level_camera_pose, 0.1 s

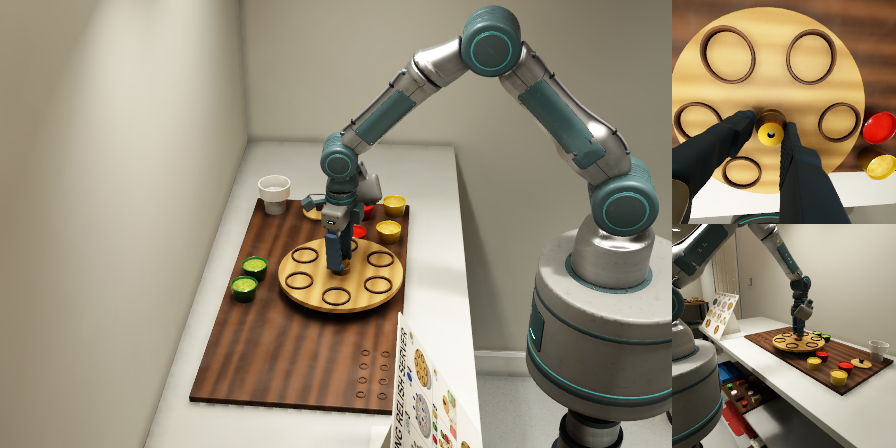R 11 1074 1594, 3 100 5, 36 -6 93, 37. Base. Camera 2026, 0 53 85, 100 0 0
R503768649503600505536494593037 B500500500

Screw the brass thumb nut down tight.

R503768649503600505536494593000
